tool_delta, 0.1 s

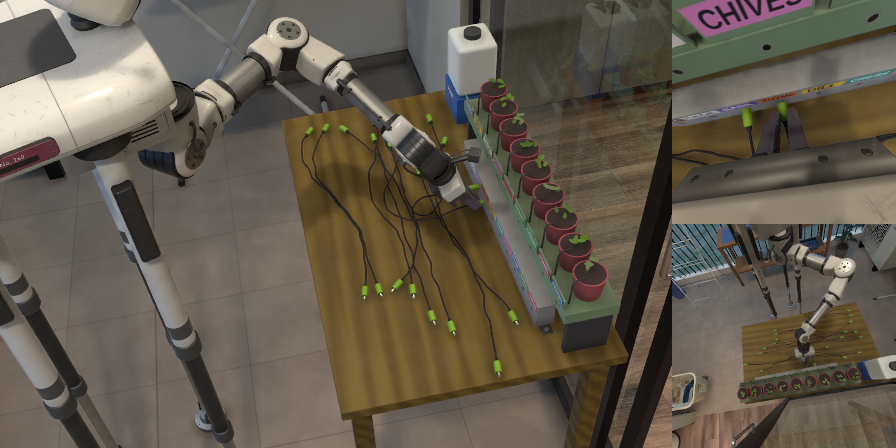R 183 1295 1291, 56 83 9, 16 0 -99, 11. Base. Camera 1335, -7 72 69, 100 10 0

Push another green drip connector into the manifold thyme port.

R508500506501502500489 B500500500
